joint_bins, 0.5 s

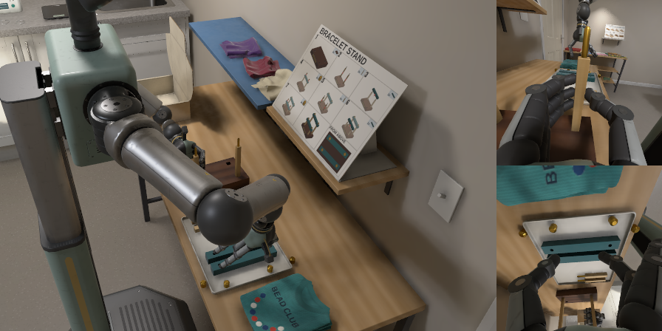R joints 90 75 -120 120 -53 -2 -49, 374 -308 116, 0 27 -96, -100 1 1, 60, tips 0 -40 145, 23 102 130, 0 38 146, -23 103 129. L joints 10 58 -60 95 -20 52 111, 340 112 119, 7 -100 0, -100 -7 2, 10, tips 0 15 144, 23 -12 146, 0 -13 146, -23 -13 146. Torso joints 846. Base. Camera -17 -1105 1113, 33 72 -61, 92 -39 3

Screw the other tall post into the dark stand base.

128 128 128 128 128 128 128 122 128 128 128 128 128 128 128 128 128 128 128 128 130 124 125 121 126 131 124 0 128 128 128 128 128 128 128 128 128 128 128 128 128 128 128 128
